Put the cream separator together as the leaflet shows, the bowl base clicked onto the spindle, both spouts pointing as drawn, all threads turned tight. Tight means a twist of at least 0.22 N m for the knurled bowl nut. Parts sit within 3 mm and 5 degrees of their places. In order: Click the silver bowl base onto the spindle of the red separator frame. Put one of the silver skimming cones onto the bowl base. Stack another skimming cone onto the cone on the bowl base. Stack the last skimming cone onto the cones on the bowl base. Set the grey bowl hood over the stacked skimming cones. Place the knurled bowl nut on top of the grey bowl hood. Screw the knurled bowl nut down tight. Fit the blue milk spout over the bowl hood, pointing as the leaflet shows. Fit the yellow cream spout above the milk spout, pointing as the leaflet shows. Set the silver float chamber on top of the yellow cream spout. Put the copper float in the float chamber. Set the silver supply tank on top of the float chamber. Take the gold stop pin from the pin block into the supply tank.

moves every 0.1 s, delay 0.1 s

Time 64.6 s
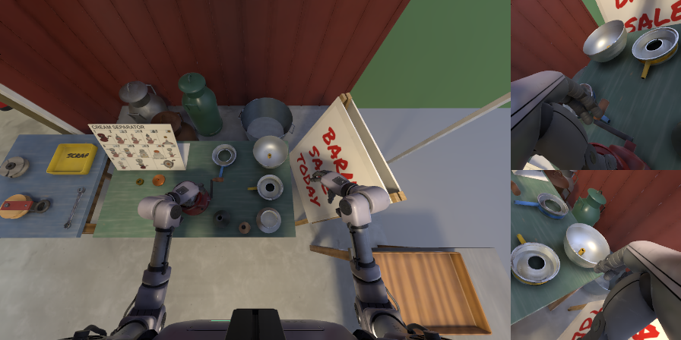C568 R572672295500600500450500586096t515488623i526605624m505606625r484606622l460602603e587643198 L438690289499600501440500420049t515485624i523421625m505421626r489460566l473462559e426645191 E500569

L530542472500519500500
L530542471500519499500
L529542471500518499500
L526539473500516500500
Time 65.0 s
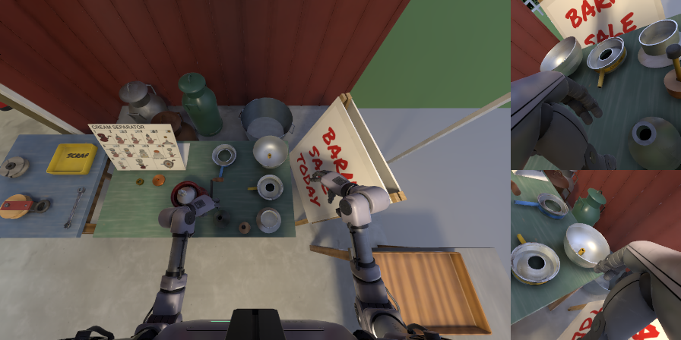C568 R572672295500600500450500586096t515488623i526605624m505606625r484606622l460602603e587643198 L450707277500600501421500439049t515485624i523421625m505421626r489460566l473462559e438646186 E500569

L518526482500511500500
L507509494
hold
hold
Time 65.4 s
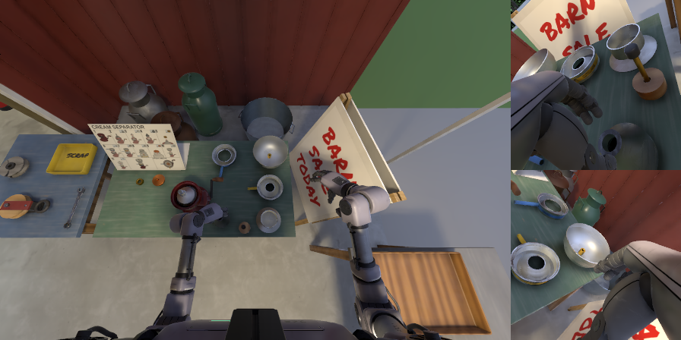C568 R572672295500600500450500586096t515488623i526605624m505606625r484606622l460602603e587643198 L457716271500600501414500450049t515485624i523421625m505421626r489460566l473462559e445646185 E500569

L499509501499500500500
L498518502
L498521501
L500517500
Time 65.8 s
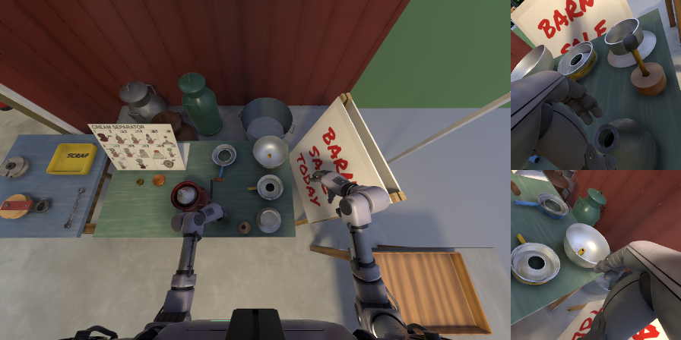C568 R572672295500600500450500586096t515488623i526605624m505606625r484606622l460602603e587643198 L456721272500600500414500450049t515485624i523421625m505421626r489460566l473462559e444647187 E500569

L501511499
hold
hold
Lt500497500i500501500m500503500
Lt500494500i500505500m500506500
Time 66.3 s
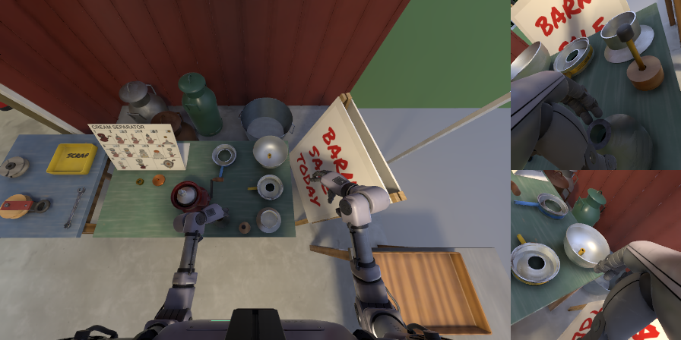C568 R572672295500600500450500586096t515488623i526605624m505606625r484606622l460602603e587643198 L456725272500600500414500450049t515485624i523421625m505421626r489460566l473462559e445647188 E500569

hold
Lt500495500i500505500m500506500
Lt500496500i500504500m500506500
Lt500496500i500504500m500506500
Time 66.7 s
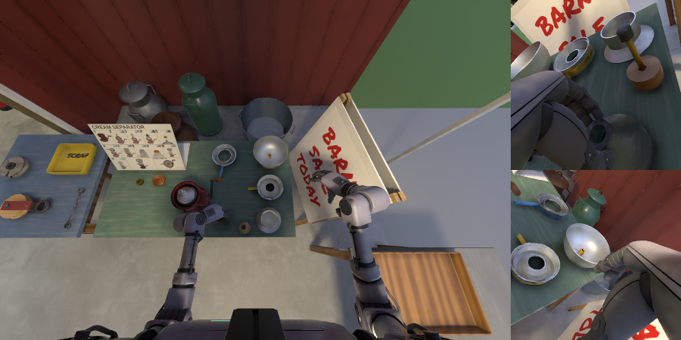C568 R572672295500600500450500586096t515488623i526605624m505606625r484606622l460602603e587643198 L456725272500600500414500450038t515480624i523426625m505427626r489460566l473462559e445647188 E500569

Lt500496500i500504500m500506500
Lt500501500i500504500m500501499
Lt500499500i500499500m500502499
Lt501490498i500503499m500505498r500500499l500500499
L499500500t502481495i500506498m500509497r500500497l500500497
Lt502477494i499510498m500511496
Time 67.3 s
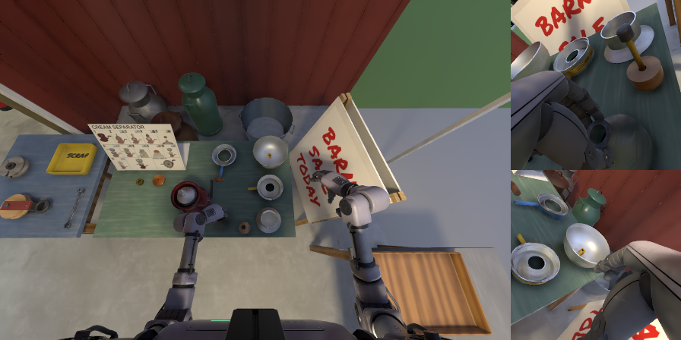C568 R572672295500600500450500586096t515488623i526605624m505606625r484606622l460602603e587643198 L456725272500600500414500450032t515478625i523429625m505432625r489460566l473462559e445647188 E500569

Li499510498m500512496r500500497
Lr500500497l500500498
Lt502485496i500506498m500509497l500500498
Lr500500497l500500498
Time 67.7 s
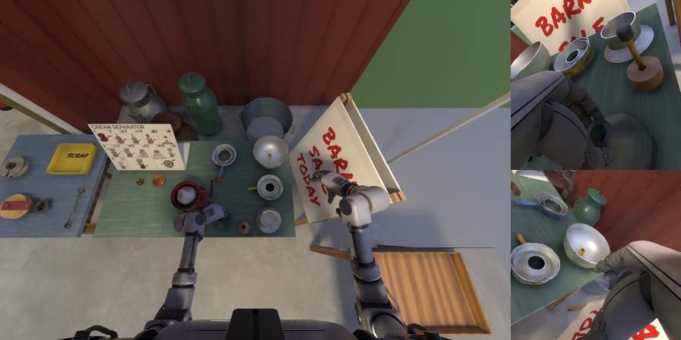C568 R572672295500600500450500586096t515488623i526605624m505606625r484606622l460602603e587643198 L456725272500600500414500450030t515476624i522431625m505432625r489460562l473462556e444647188 E500569

Lr500499497l500499498
L500498500i499507499l500499498
L500491500r500499497l500499498
L500481501t501484496r500499498l500499498
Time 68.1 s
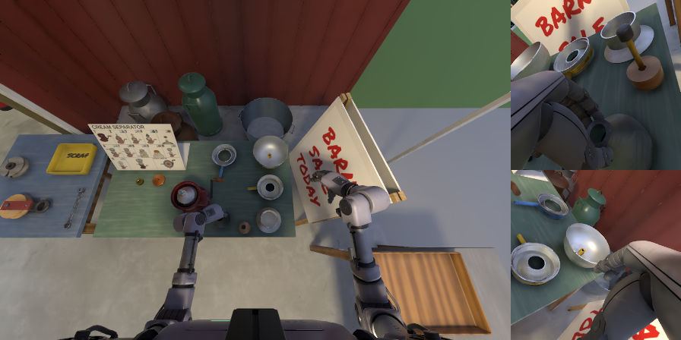C568 R572672295500600500450500586096t515488623i526605624m505606625r484606622l460602603e587643198 L456725271500600500414500450030t515476624i523430625m505432625r488459558l473461553e444647188 E500569

L498464502500499500500t501482496i499509498m500510497
L496451503500497500500t501480495i499510498m500511496r500499499l500499499
L492446503500496500500t502479495m500512496r500499499l500499499
L489448505500496500500t502479494
